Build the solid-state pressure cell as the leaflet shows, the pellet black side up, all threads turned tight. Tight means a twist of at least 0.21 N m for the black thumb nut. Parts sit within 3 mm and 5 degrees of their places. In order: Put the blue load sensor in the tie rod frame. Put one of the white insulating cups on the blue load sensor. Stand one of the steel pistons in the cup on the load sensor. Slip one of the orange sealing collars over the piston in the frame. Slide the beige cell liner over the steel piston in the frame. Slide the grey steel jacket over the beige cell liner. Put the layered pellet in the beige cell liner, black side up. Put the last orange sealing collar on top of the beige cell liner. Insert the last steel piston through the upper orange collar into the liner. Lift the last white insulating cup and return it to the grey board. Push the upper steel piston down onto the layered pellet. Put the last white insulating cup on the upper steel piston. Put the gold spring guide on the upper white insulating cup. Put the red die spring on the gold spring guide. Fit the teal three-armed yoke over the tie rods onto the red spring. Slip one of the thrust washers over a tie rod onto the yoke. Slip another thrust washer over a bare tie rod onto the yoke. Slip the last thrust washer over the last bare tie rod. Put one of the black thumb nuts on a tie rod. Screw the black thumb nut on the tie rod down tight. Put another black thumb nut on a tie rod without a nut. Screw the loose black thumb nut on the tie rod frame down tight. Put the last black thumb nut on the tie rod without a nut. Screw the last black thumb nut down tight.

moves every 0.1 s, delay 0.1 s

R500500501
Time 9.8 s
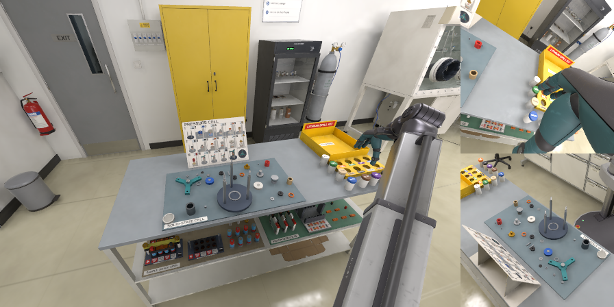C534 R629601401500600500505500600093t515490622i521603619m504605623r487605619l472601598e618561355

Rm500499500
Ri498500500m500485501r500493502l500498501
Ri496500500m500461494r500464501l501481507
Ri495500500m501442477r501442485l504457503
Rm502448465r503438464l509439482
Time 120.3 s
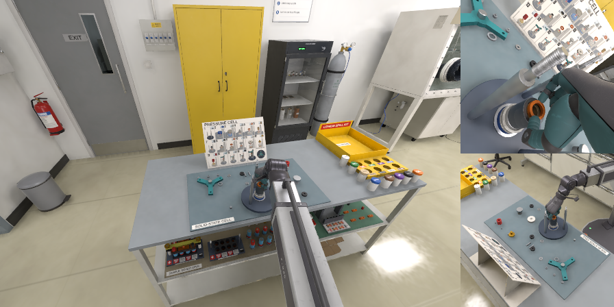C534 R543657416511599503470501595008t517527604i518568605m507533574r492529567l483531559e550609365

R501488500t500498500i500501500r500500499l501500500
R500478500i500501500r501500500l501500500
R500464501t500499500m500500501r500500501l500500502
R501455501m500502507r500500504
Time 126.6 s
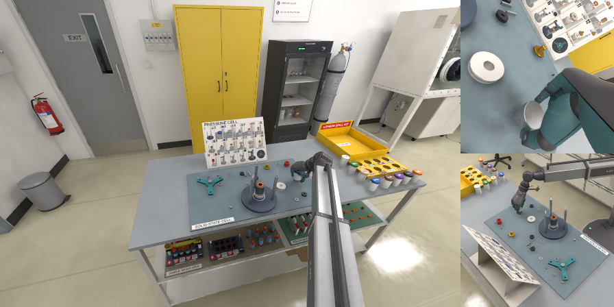C534 R601672447514598510442500581025t515515622i515574623m506536587r491532578l482532571e605622398

Ri500495500
Rt500502499r500499499
Rt501509498i501489499m500499497r500499497l501500498
Rt501516496i502483497m500498496r500499496l501499496
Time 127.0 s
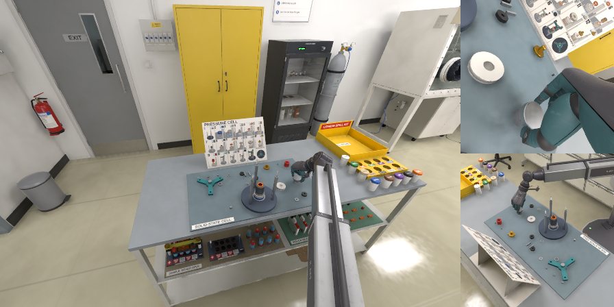C534 R601672447514598510442500581022t515516622i515571623m506536585r491531577l482532569e605622398

Rt501519496i502482496m500498496r500499496l502499496
Rt501522495i502479495m500498496r500499496l502499496
Rt501516497i502485497m500498496r500499496l502500496
R500498500t500511499i501490499m500499496r500499496l501499496
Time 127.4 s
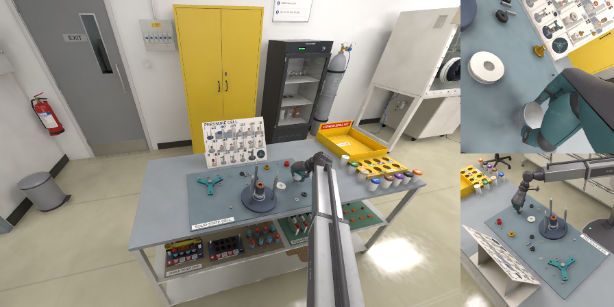C534 R601672447514598510442500581020t515517622i515570623m506534581r492530574l483531565e605622398

R498489499m500499496r500499496l501499496
R494478497m500499496r500499496l500499496
R485469492i502488499m500499496r500499496
R475464487t501512497i502488498m500499496r500499496l500501498
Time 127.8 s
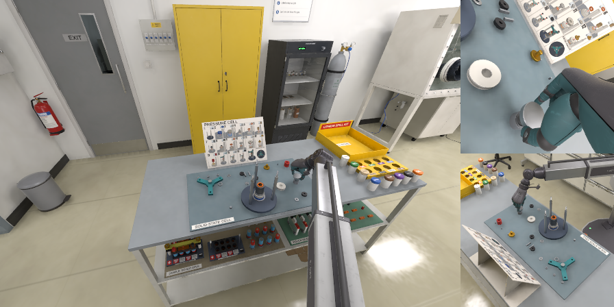C534 R596662445514598510442500581020t515516623i515570623m506533576r492529569l483530559e601615396

R468464484t501514497i502486498m500499496r500499496
R465466483t501517496i501485497m500500496r500500496l501501499
R465468482t501518496i502483497l501500499
R464469481t502520495i503481496m500500497r500500497
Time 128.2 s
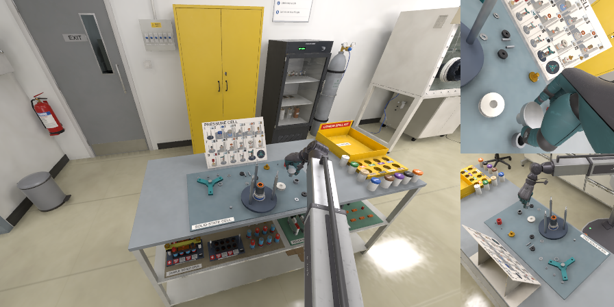C534 R581647437515598511442500581019t515517622i515570623m507532572r492529566l484531557e588602388

R464469481t502522495i503479496r500500497
R464468482
R464468482
R465470482
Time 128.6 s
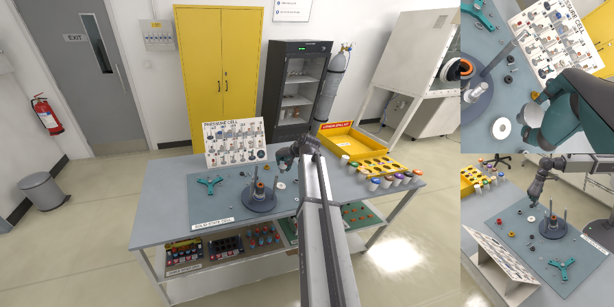C534 R565633428515598511442500581019t515517622i515570623m507532570r492528565l484531557e575591380

R464470481
R463471481
R463478481
R463487481
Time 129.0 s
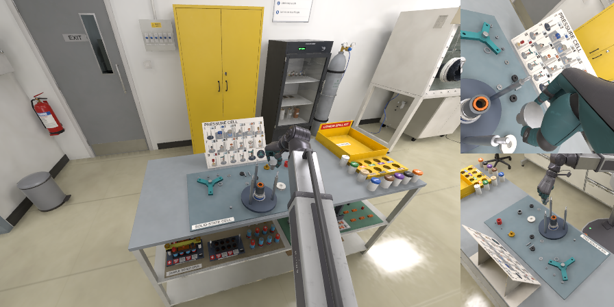C534 R550623421515598511442500581019t515517622i515570623m507532570r492528565l484531557e561581371

R472508486
R482528491
R493538496
R499539499
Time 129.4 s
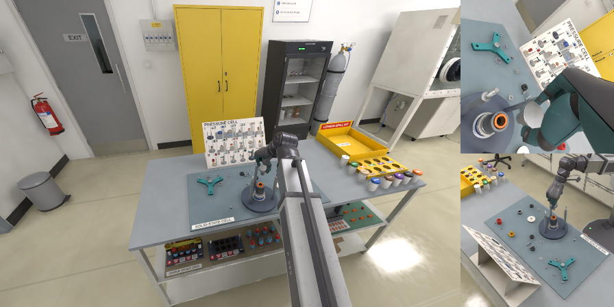C534 R542635416514598510442500581019t515517622i515570623m507532570r492528565l484531557e553589367

R501532501
R501522501
R501511500
hold
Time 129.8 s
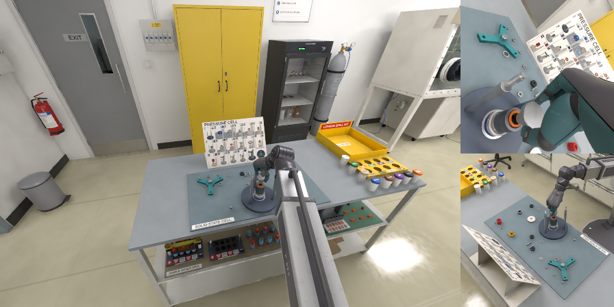C534 R541643416514598510442500581019t515517622i515570623m507532570r492528565l484531557e553598366

hold
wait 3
R502500501
Rt501521495
hold
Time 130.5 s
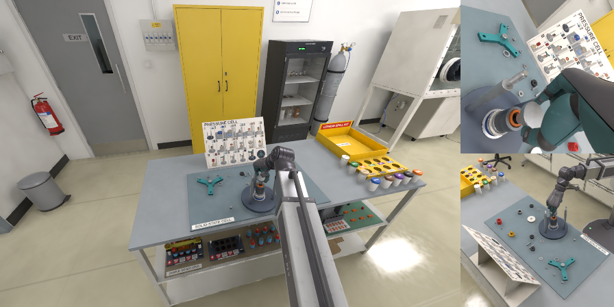C534 R542643416514598510442500581019t515517622i515570623m507532570r492528565l484531557e554598366

hold
R500500500
R499502500
R499503500
R500504500
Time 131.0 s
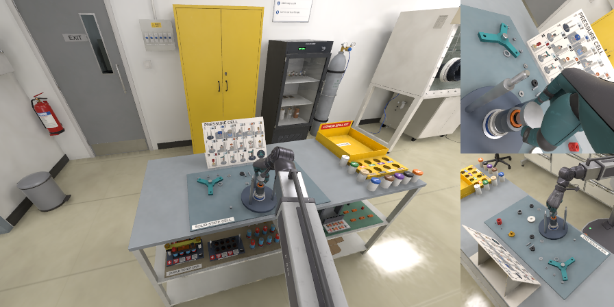C534 R541644416514598510442500581019t515517622i515570623m507532570r492528565l484531557e553599366

R500504500
R500504501
R500504501
R501499500
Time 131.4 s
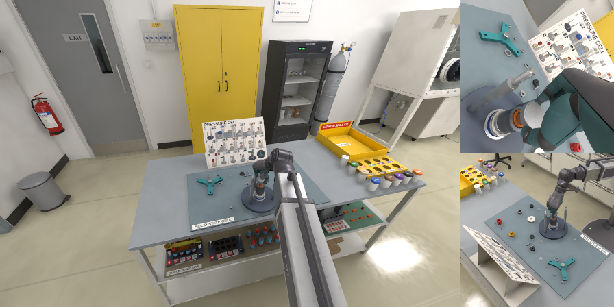C534 R541646416514598510442500581019t514517622i515570623m507532570r492528565l484531557e553600366

hold
R501499501
hold
hold
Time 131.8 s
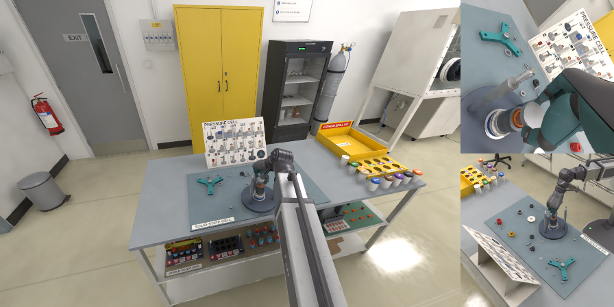C534 R541645416514598510442500581019t514517622i515570623m507532570r492528565l484531557e553600366

hold
Rt501522494i503478495
Rt503534488i506466489m500501501l500500501
R502500500t505543482i508457482
R503501500i508457482
R502503501t505544482i509456482
R501506501m500500499
R501507500
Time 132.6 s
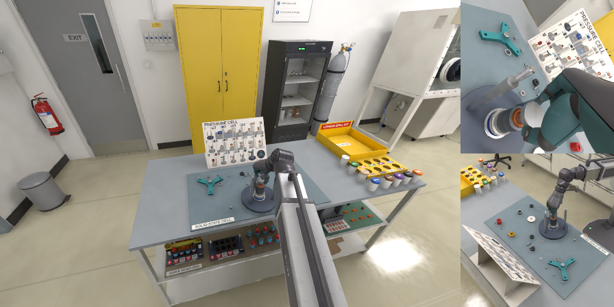C534 R542646416514598510442500581018t515518622i515570623m507533571r492528565l483530557e553601366

R501507500
R501509501
R501510501
R501511501
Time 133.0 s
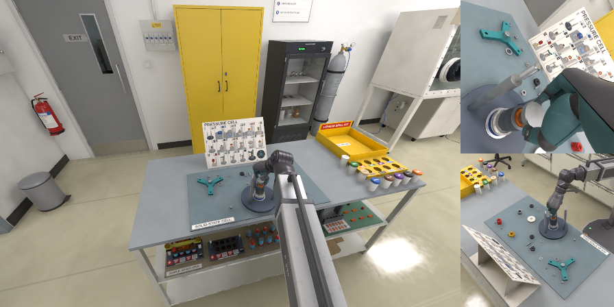C534 R542647416514598511442500581018t514519622i515571623m507533570r492528565l483530557e553602366

R501512501
R502499502
Rt506541483i509454481l501501500
hold
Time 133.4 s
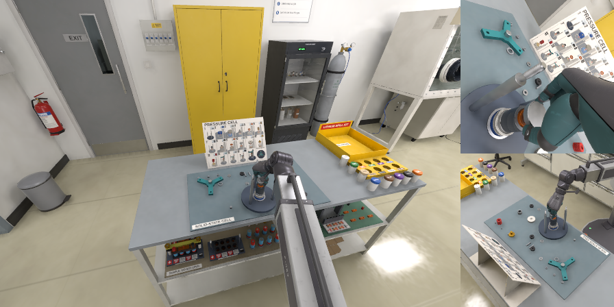C534 R542648417514598510442500581017t514519622i515570623m507533570r492528565l483530557e554602367

hold
Rt505542482
hold
R501499500t507551473i512446472l500500501
Rt507553470i512444469
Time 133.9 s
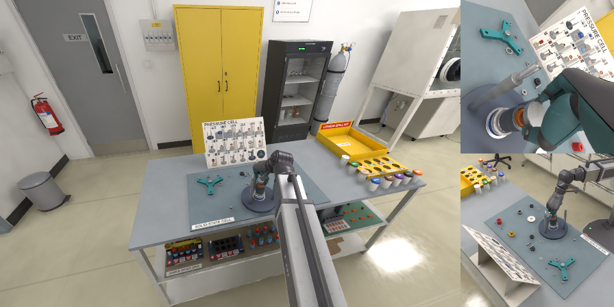C534 R542648416514598510442500581017t515519622i515570623m507533570r492529564l483531556e554602366

R501501500t507554468i513441466
R501503500t507551470i514439465
R501504500t506548472i514436463
R500506501t507545474i515433462
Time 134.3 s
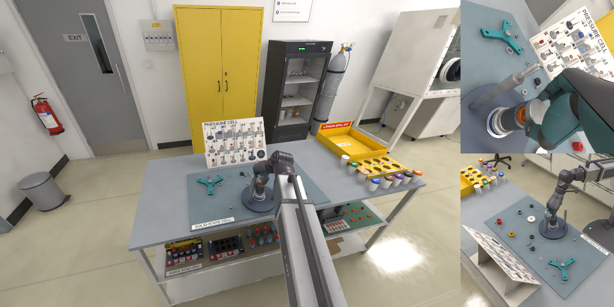C534 R542648415514598510442500581013t514526620i514577623m507533570r492529564l483531556e554602366

R500507502
R501509502
R501511502
R501512503t508547471i514435466
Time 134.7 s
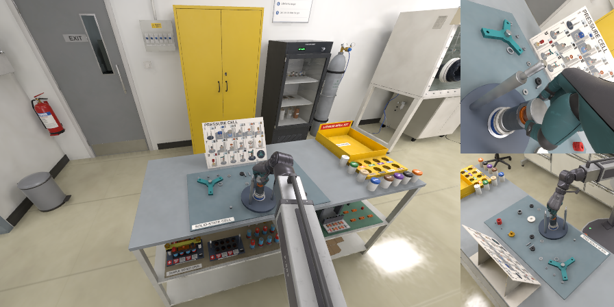C534 R542649416514598511442500581013t514527620i514577623m507533570r492529564l483531556e553604366

R501511503t507543473
R501507501t505525484i509462473
R502507500t506526483i509462472
Rt501488508i498516504m499504517r499503514l499501514
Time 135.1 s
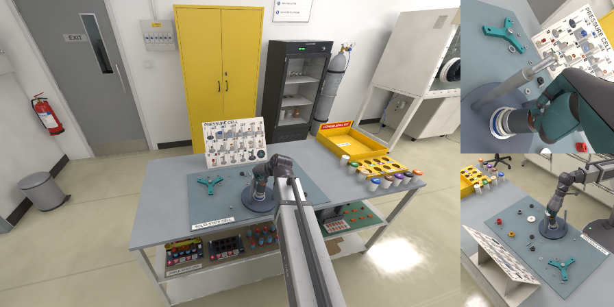C534 R541652416514598511442500581000t514545614i518550619m507533570r492529564l483531556e553605366

Rt502492508i498513504
Rt501495507i498509503
R501501502500500500500t500500504i500501500
hold
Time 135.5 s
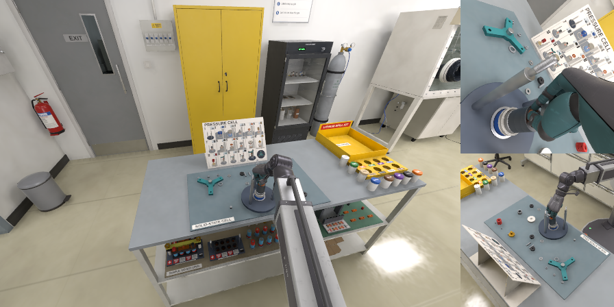C534 R541652416514598511442500581000t517541620i516561622m506536586r491531578l482532570e553605366

Rt499503501i500501500
Rt499507497i500495499r500500499
Rt502526485i504474490m501498497r500499496l501500498
Rt506540469i509457474m501498496l502499496
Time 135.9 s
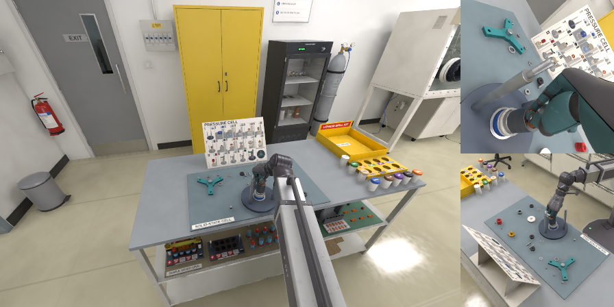C534 R541651416514598511442500581000t517543621i517558621m506537587r491532578l482532570e553605366

Rt508546463i511455465m501498496r500499496
Rt508546463i511456465m500498496r500499496l502500496
Rt508544465m500499497l501500497
Rt505534477i507465478l501500499
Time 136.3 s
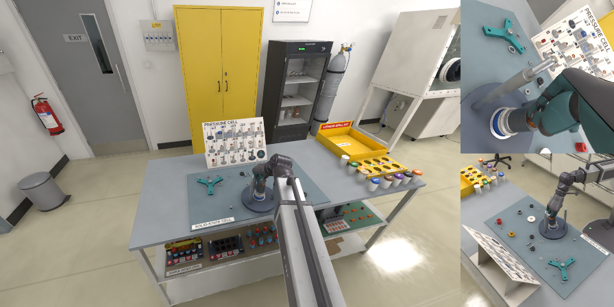C534 R541651416514598511442500581000t517547620i517555621m506537584r492530573l483531564e553605366

R501503501t500501498i501497499m500499500r500500502l500501502
R501502501t498464504i498531502m500499501r500501503l500500504
Rt498458502i498540501r500501503l500500504
R502501502t498457500i498542498m500500502r500501503l500500504
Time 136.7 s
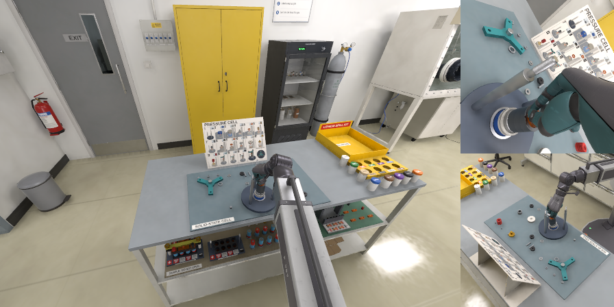C534 R541651416514598511442499581002t518535622i516567623m506536585r492531576l483531566e553605365

R502500501t498472497i499518498
R501491500t501490498i500503499l499501502
R500481500t501499500m500500501
R500468501i500497501l500501501
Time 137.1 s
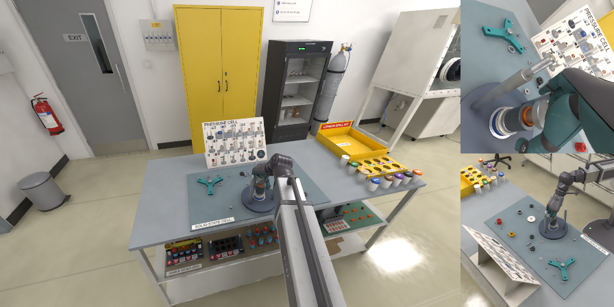C534 R541649415514598511442500581051t516499621i515595621m506536586r492531578l482532569e553602365

R501457501t499502501l500501501
R505451504
R511452507
R523465514500498500500
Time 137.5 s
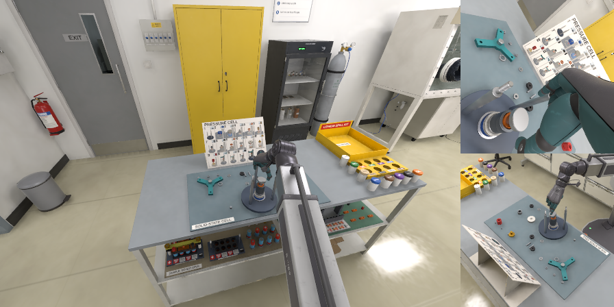C534 R543630416514598511442499581048t515501622i515593622m506536587r492532578l482532570e555585367

R534483521499497500500
R537507523499497500500
R533528521500497500500
R529539518500497500500
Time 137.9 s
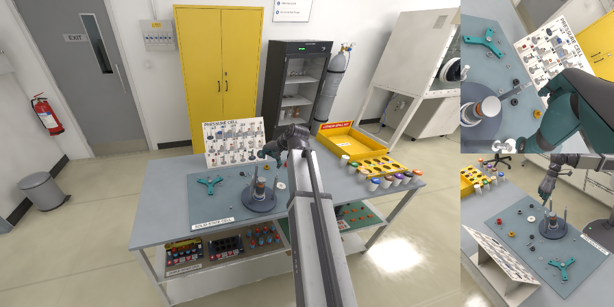C534 R556627425514598511438500579048t515501622i515593622m506536587r492532578l482532570e568586377

R526542516500497500500
R524544515500497500500
R522544514500497500500
R522545513501498500500
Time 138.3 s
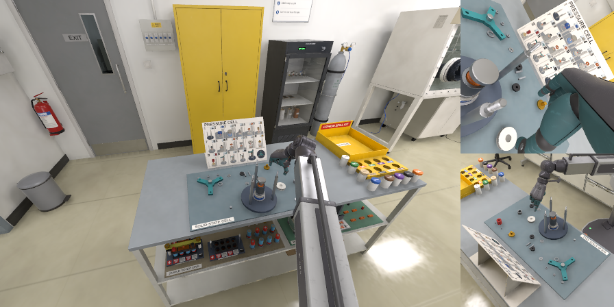C534 R567646432513599511435500576048t515501622i515593622m506536587r492532578l482533570e578601384

R520544512501498500500
R518544511500498500500
R515542510500498500500
R509534506
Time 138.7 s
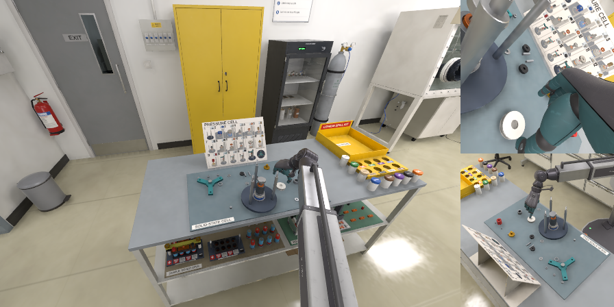C534 R575665437512599512432500573048t515501622i515593622m506536587r492532578l482533570e586618389

R504524502
R501513500
hold
hold
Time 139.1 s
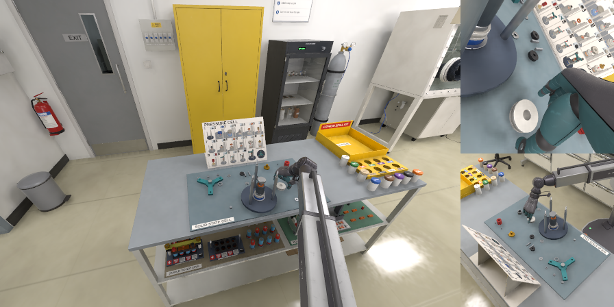C534 R576674438512599512432499573048t515501622i515593622m506536587r492532578l482533570e586624390

R501500501
hold
hold
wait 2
R499504500t500502500i500497501
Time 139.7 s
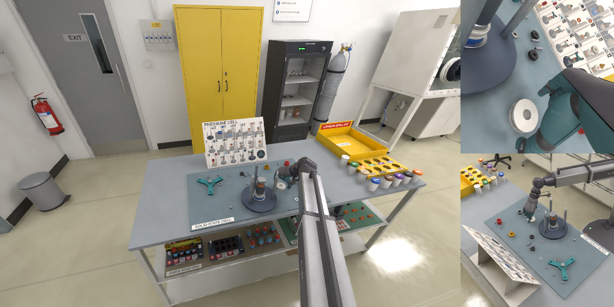C534 R577674438512599512432500573048t515501622i515593622m506536587r492532578l482533570e586624390

R498508500t500504500i500495501
R499509500
R500508500t500504500i500495501
R500505501i500495501
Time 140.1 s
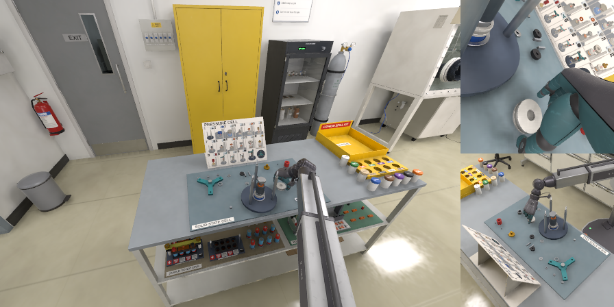C534 R576677438512599512432500573043t515505622i515588622m506536587r492532578l482533570e586627390

R500503501t500503500
R500502500i500494500
Rt500503500
Ri499496500
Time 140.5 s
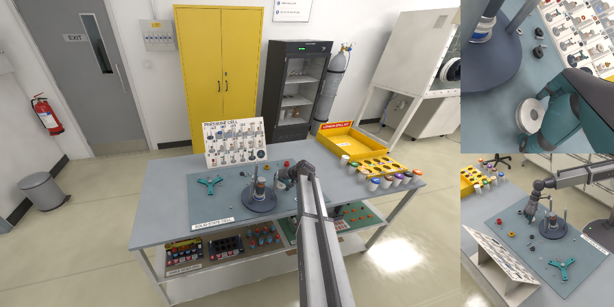C534 R576678438512599512432500573036t515507622i516580623m506536587r492532578l482533570e586627390

Rt500504500i499495500
Rt501505500i500494500
Rt500506500i500495500
Rt501506500i500495500
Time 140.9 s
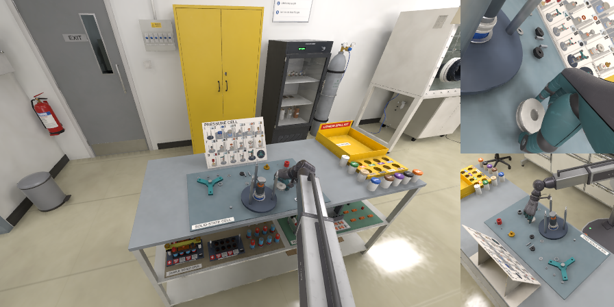C534 R576678438512599512432500573032t514509622i515576623m506536587r492532578l482533570e586627390

R501501501500500500500t501506500i499500500
Ri500497500r500500499
R500501501t500509499i501491499m500499497r500499497l501499498
Rt501513498i502486498m500498496r500499496l501499496
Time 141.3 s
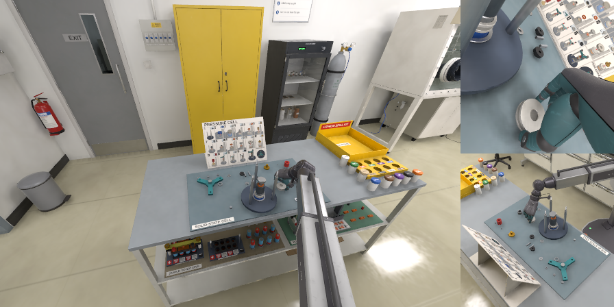C534 R576678438513599512432500573030t515511623i515575623m506536586r492531578l482532570e586627390

Rm500498496r500499496l502499496
R500499501t501515497i502486498m501498496r500499496l502499496
R499489500i501486498m501498496r500499496l501500496
R498477499t500514498m500499496r500499496l501499496
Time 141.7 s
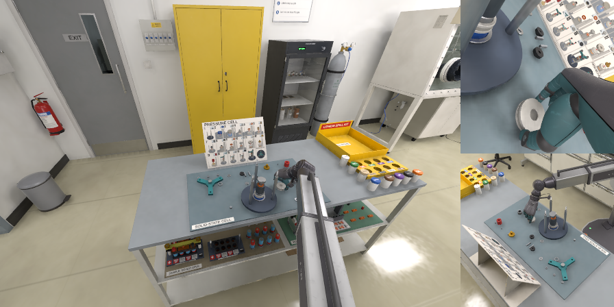C534 R576676438512599512432500573026t515513622i516575623m507534581r492530573l483531564e585625390

R493464495500501500500t500512498m500499496r500499496l501499496
R488456492500502500500m500499496r500499496l501500496
R484452490500502500500t500513498m500499496r500499496l500500497
R482453489500502500500m500499496r500499496l500500498
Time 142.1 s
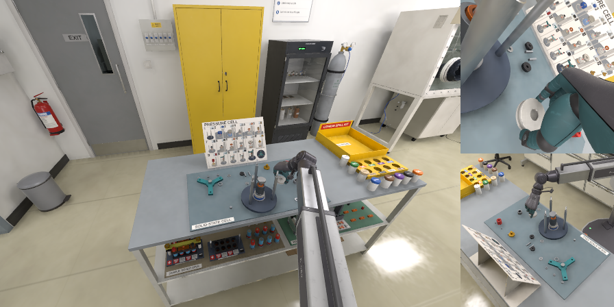C534 R570656434513598512434500575026t515513622i515575623m507532576r492529568l484531559e581610386

R481453489500502500500m500499496r500499496l500500498
R481454489500503500500
R479454488499503501500m500500497r500500497
R479456487499503501500
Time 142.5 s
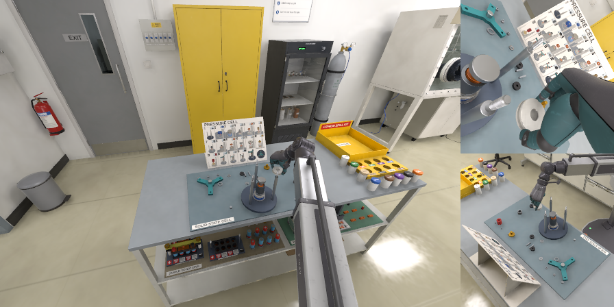C534 R562638429513598511437500577025t515513622i515575623m507531572r492528566l483530557e572593380

R475457485500503500500
R472461483500503500500m500501498r500501498
R467474480500502500500
R465491479500502500500
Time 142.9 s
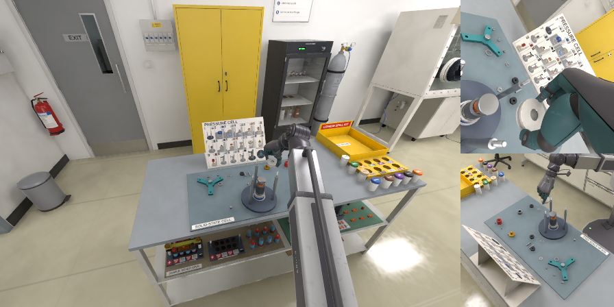C534 R550622421514598511440500580026t515513622i515575623m507532570r492529565l483531557e561580373

R473515483500502500500
R485535491
R493543496499500501500
R498542499
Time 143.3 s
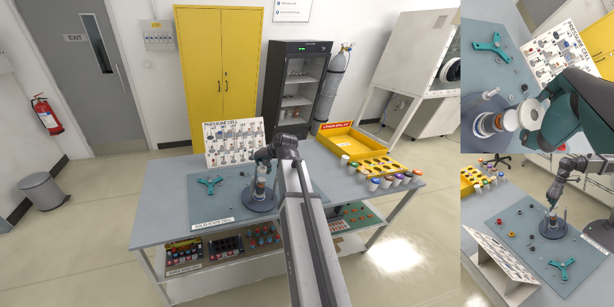C534 R541634416514598510441500581026t515513622i515575623m507533570r492529565l483531557e553590367

R501532500
R501522501
R501511501
hold
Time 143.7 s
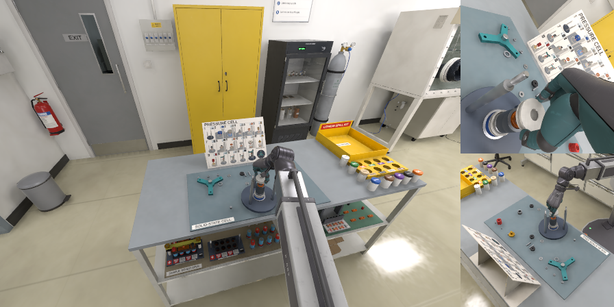C534 R541644416514599510441500581026t514513622i515575623m507533570r492529565l483531557e553599366

R501501500
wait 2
R502503501
R502504502
R502505502
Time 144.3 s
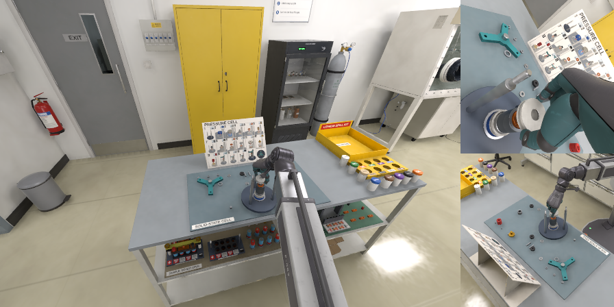C534 R541644416514599510441500581026t514513622i515575623m507533570r492529565l483531557e554599367

R501500501
hold
hold
hold
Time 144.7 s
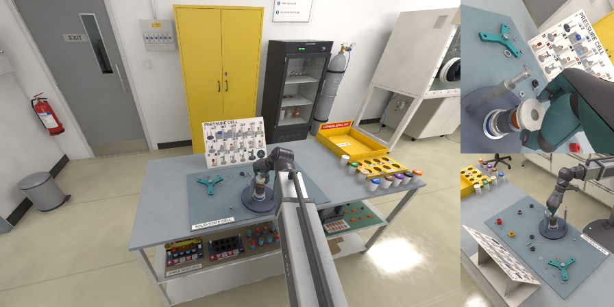C534 R541644416514599510441500581026t514513622i515575623m507533570r492529565l483531557e554599367

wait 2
Rt499513498r499500498
R501501500
hold
R501501501
hold
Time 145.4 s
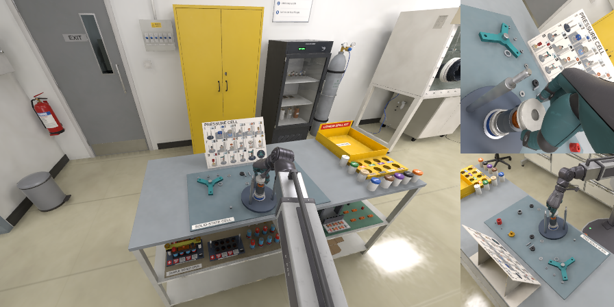C534 R541644416514599510441500581026t513513622i515575623m507533570r492529564l483531557e554599366

Rt502512498
hold
R501503501
R501504502500500501500
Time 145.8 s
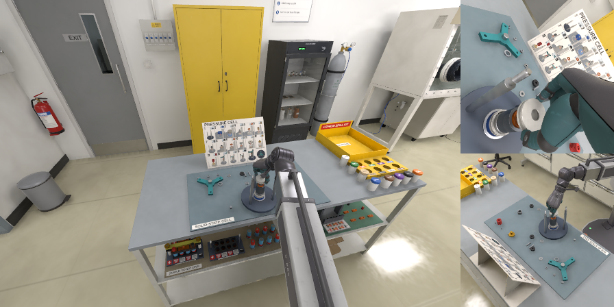C534 R542645416514599510441500581026t513513622i515575623m507533570r492529564l483531557e554599367

R501500501500500500500
R501500501500500500500
hold
hold
